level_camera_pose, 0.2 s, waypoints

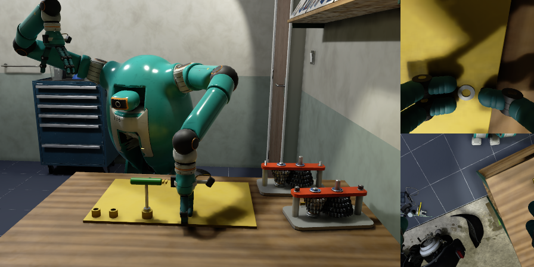R -562 106 1425, 0 100 0, 90 0 -44, 126, tips 0 -75 146, 12 74 147, -12 74 147. L -39 500 958, 0 100 -1, -4 -1 -100, 20, tips 0 19 129, 12 -18 130, -12 -18 130. Base. Camera 507, 0 24 97, 100 -1 0
R359526606500600500590500456126t500500500i500500500m500500500 L490625489500600499496499400020t500500500i500500500m500500500 B500500500

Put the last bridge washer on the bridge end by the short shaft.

R360527606 L490625489500600499496499400008t500494501i500507501m500506501
